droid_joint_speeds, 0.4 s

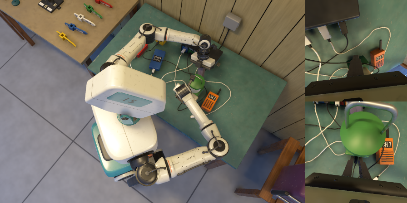R joints 87 5 -95 103 -113 78 71, 417 91 813, 29 17 -94, 49 -87 0, 20. L joints 79 38 -81 74 -74 82 60, 522 153 814, -14 -42 -90, 47 -83 31, 0. Torso joints 276. Base. Camera 80 -297 2095, 10 32 -94, 93 -37 -3

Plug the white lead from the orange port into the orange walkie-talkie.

[0.03, 0.02, 0.03, 0.03, 0.03, 0.02, 0.00, 0.82, 0.03, 0.00, 0.01, -0.03, 0.01, 0.04, -0.01, 1.00, 0.000, 0.000, 0.000, 0.000]
